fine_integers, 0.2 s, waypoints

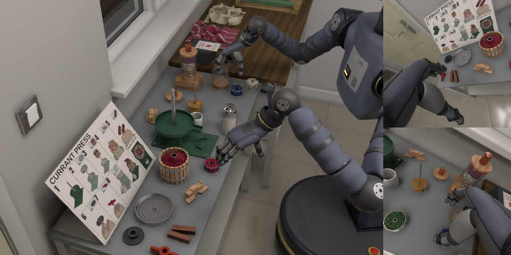R 478 -331 138, 2 27 -96, 91 -41 -10, 72, tips 15 3 124, 24 90 125, 6 90 125, -10 40 66, -21 39 60. L 550 292 268, 0 0 -100, -100 0 0, 96, tips 15 12 123, 21 -106 124, 4 -106 125, -13 -107 122, -28 -104 102. Camera 747 1150 1129, -5 -75 -65, -100 8 -2
47769,-33075,13769,-24519,-15671,-2404,7183,1485,317,12439,2352,9000,12533,643,8999,12531,-976,3998,6590,-2147,3867,5957,54979,29211,26850,22204,-22199,-3,9600,1511,1202,12308,2107,-10567,12423,401,-10620,12530,-1250,-10691,12154,-2810,-10438,10221

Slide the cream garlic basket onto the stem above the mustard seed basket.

39424,-37301,12319,-23969,-16245,-3557,7172,1489,305,12438,2352,9038,12532,638,9000,12533,-980,3992,6581,-2125,3861,5964,54988,29217,26868,22249,-22168,-3,9600,1511,1202,12308,2108,-10567,12423,401,-10620,12530,-1250,-10691,12154,-2810,-10438,10221
